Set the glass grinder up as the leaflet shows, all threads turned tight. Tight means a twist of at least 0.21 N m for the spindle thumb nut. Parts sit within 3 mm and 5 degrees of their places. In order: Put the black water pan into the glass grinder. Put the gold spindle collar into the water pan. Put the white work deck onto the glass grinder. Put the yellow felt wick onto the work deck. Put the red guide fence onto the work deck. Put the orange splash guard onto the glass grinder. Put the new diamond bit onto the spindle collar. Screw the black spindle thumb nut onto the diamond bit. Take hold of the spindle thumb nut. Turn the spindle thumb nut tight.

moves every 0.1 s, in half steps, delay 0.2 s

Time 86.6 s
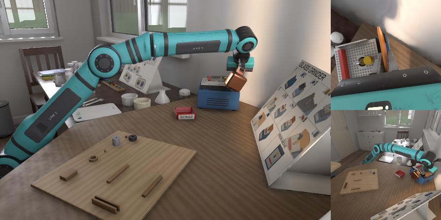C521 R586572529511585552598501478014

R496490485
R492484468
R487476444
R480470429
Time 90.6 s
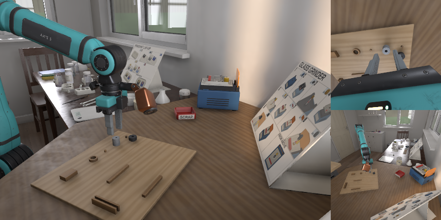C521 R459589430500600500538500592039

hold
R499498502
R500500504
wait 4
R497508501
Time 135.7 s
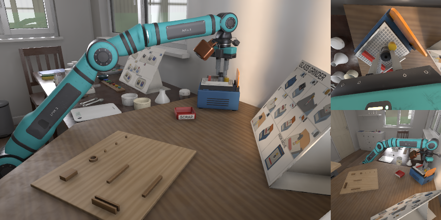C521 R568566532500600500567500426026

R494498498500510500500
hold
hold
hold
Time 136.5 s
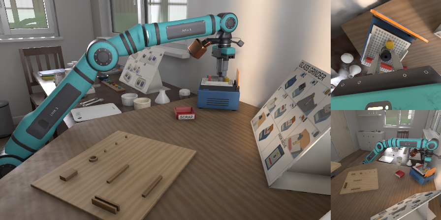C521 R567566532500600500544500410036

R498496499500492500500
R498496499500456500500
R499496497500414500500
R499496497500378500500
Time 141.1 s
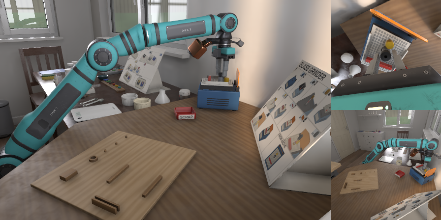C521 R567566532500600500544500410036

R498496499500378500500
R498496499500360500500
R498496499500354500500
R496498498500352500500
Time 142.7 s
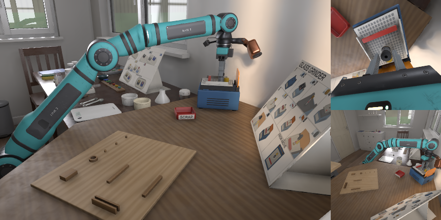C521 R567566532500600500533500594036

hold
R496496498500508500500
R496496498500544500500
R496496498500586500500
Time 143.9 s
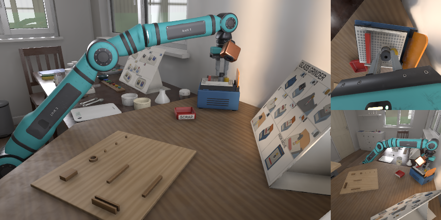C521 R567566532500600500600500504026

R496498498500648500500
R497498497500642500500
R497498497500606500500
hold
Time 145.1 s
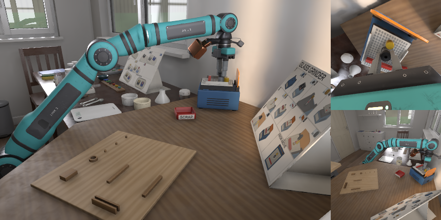C521 R568566532500600500544500410035

R496496498500492500500
R496498498500456500500
R496496498500414500500
R496496498500378500500
R498496499500360500500
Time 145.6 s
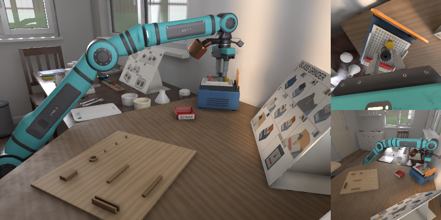C521 R567566532500600500548500412036

R498496499500354500500
R498498499500352500500
R496498498500352500500
R496498498501352498500
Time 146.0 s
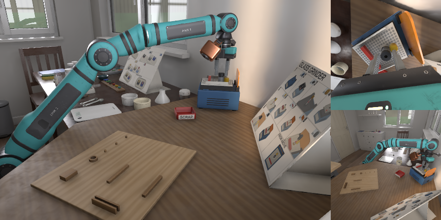C521 R567566532500600500592500461036

R496496498501352498500
R498496499501350498500
R499496497501350498500
R498496499501358498500
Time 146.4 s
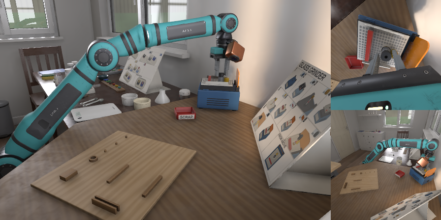C521 R567566532499600500593501537036

R496496498501396498500
R496496498501438498500
hold
R499498497500492500464
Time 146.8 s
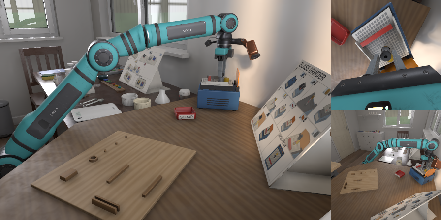C521 R567566532499600500543500590036

hold
hold
hold
R496496498500508500500
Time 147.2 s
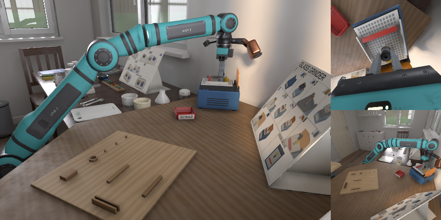C521 R567566532500600500532500595026

R496496498500544500500
R496496498500586500500
R496496498500622500500
R497496497500640500500
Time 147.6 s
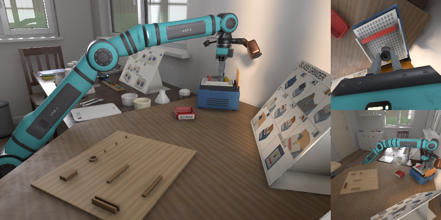C521 R567566532500600500541500591026

R497496497500646500500
R497496497500648500500
R497496497500648500500
R497496497500648500500
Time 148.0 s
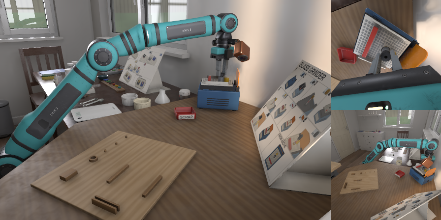C521 R567566532500600500591500542026

R497496497500648500500
R497496497500648500500
R497496497500648500500
R496496498500642500500
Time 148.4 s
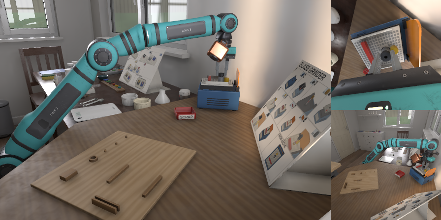C521 R567566532500600500594500466026

R496496498500606500500
hold
hold
hold
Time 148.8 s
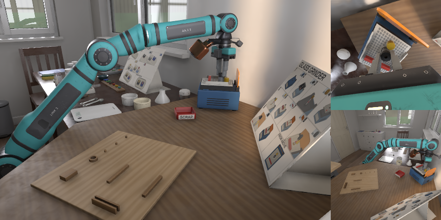C521 R568566532500600500550500414026

hold
hold
R495496496499500502510
hold
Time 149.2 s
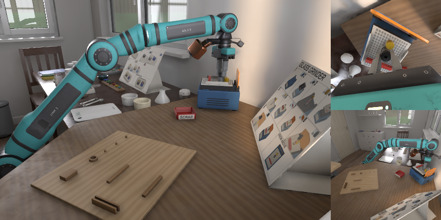C521 R568566532500600500544500410026

hold
hold
R498498499500492500500
R498498499501456498500
R498496499501414498500
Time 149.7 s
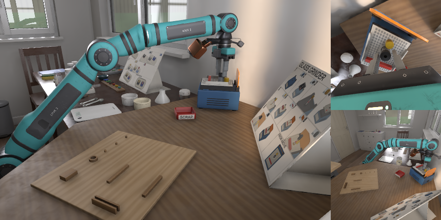C521 R567566532500600500544500410036

R498496499500378500500
R496496498500360500500
R498498499500354500500
R496498498500352500500
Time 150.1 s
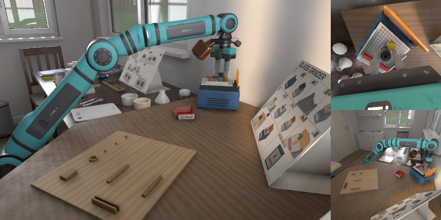C521 R567566532500600500571500430036

R496496498501352498500
R496496498501352498500
R498496499501352498500
R498496499501352498500
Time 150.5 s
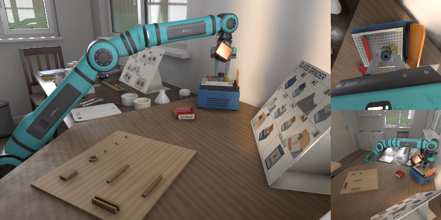C521 R567567532499600500600501499036

R498496499500350500500
R496496498500358500500
R496496498501394498500
R496496498501438498500
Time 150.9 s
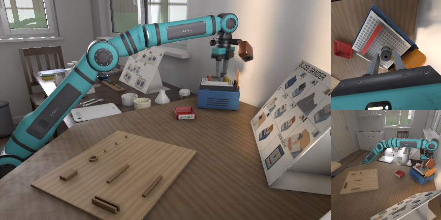C521 R567567532499600500571500570036

hold
R498496499501492498464
hold
hold
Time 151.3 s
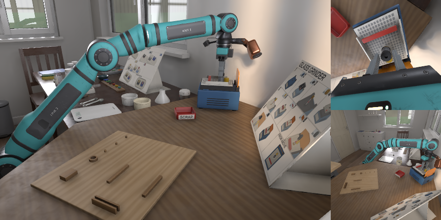C521 R567566532500600500533500594036

hold
R497496497500508500500
R497496497500544500500
R497498497500586500500
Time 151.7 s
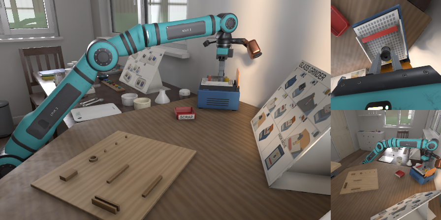C521 R567566532500600500532500595026

R496498498500622500500
R496498498500640500500
R496498498500646500500
R496498498500648500500
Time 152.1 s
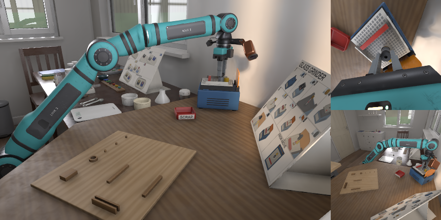C521 R567566532500600500568500573026

R497498497500650500500
R497498497500650500500
R497498497500650500500
R497498497500650500500
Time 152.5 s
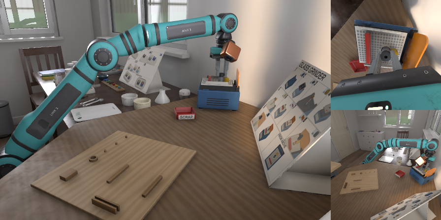C521 R567566532500600500600500504026

R497498497500650500500
R496498498500642500500
R496498498500606500500
hold
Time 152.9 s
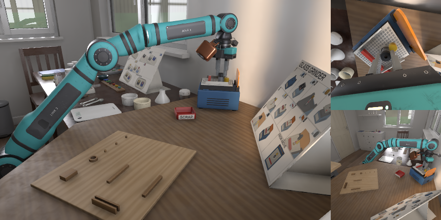C521 R568567532500600500574500432026

hold
hold
hold
R494496498500502500500
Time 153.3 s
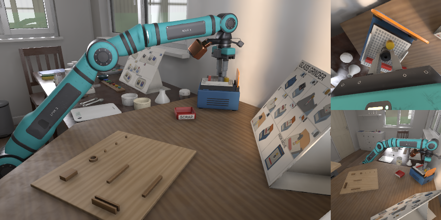C521 R568567532500600500545500411026

hold
hold
R494496498500500500510
hold
hold
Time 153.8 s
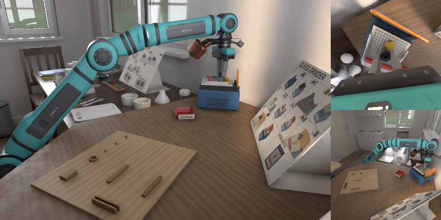C521 R568567532500600500544500410026

hold
R499498497500492500500
R499498497500456500500
R498498499500414500500
R498496499500378500500
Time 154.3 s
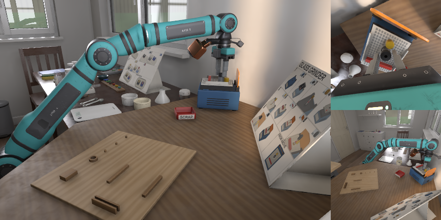C521 R567567532500600500545500410036

R498496499500360500500
R498496499500354500500
R496496498500352500500
R496498498500352500500
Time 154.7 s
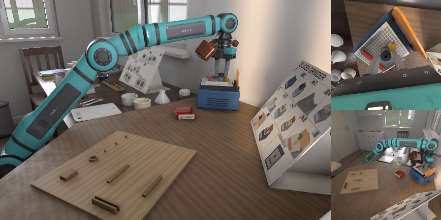C521 R567567532500600500583500444036

R496498498500352500500
R498498499501352498500
R498496499501352498500
R498496499501350498500
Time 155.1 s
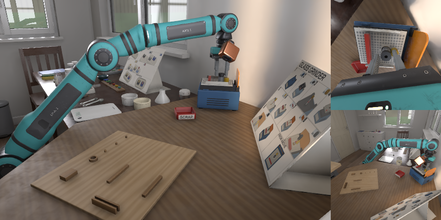C521 R567567532499600500598501519036

R496496498501358498500
R496496498501394498500
hold
hold
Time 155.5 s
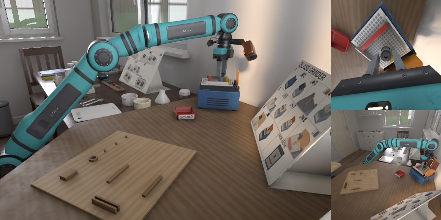C521 R567567532499600500556500583036

R499496497500492500464
hold
hold
hold
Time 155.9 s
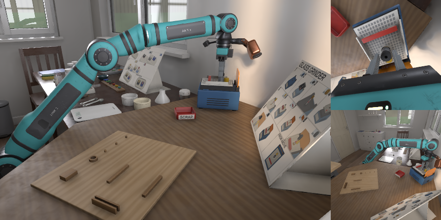C521 R567567532500600500532500595030

R499498497500508500500
R498498499500546500500
R498498499500592500500
R497498497500628500500
R497498497500648500500
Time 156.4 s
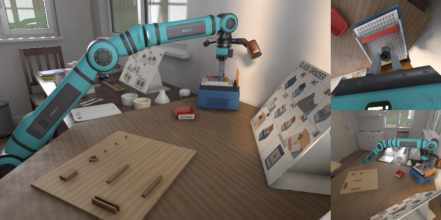C521 R567567532500600500536500593026

R497498497500652500500
R497498497500656500500
R497498497500656500500
R497498497500656500500
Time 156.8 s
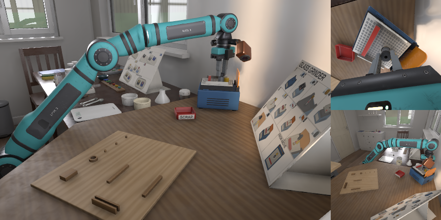C521 R567567532500600500588500548026

R497498497500656500500
R497498497500648500500
R497498497500612500500
hold
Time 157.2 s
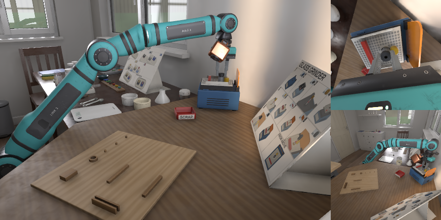C521 R568567532500600500595500469026

hold
hold
hold
hold
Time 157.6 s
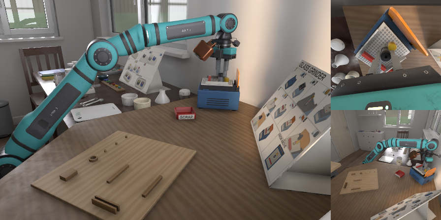C521 R568567532500600500571500430026

R496498498500504500513
hold
R496496498
R496494498500502500500
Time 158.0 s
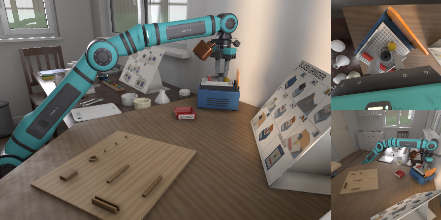C521 R567567532500600500570500428039

hold
hold
hold
R498484499
R496470498500500500503
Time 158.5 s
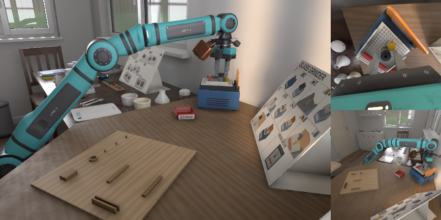C521 R567567532500600500569500428039

R491444496
R479422493500500500514
R452408486
R426406479500500500510
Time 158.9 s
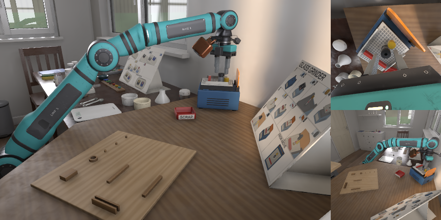C521 R567562532500600500569500428052

R409414474
R407426473500500500504
R422444478
R442460484
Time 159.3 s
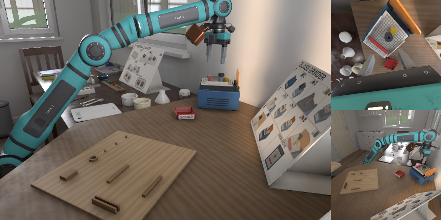C521 R557549529500600500569500427069

R465476490
R481488494
R491492496
hold
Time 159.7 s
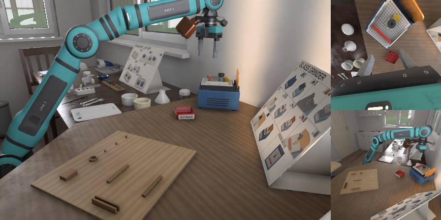C521 R549543527500600500569500427069

hold
hold
hold
hold
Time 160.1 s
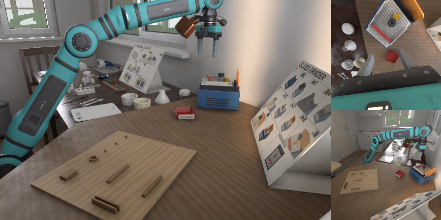C521 R548543526500600500569500427069

hold
hold
hold
hold
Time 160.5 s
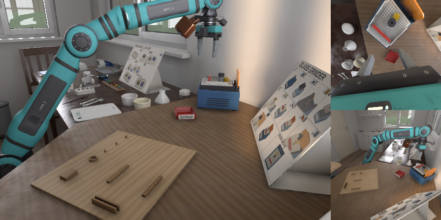C521 R548543526500600500569500427069

hold
hold
hold
hold
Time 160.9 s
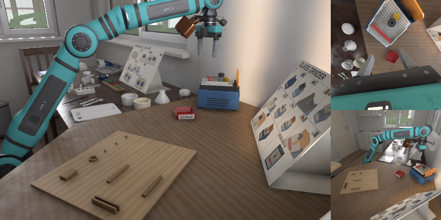C521 R548543526500600500569500427069

done
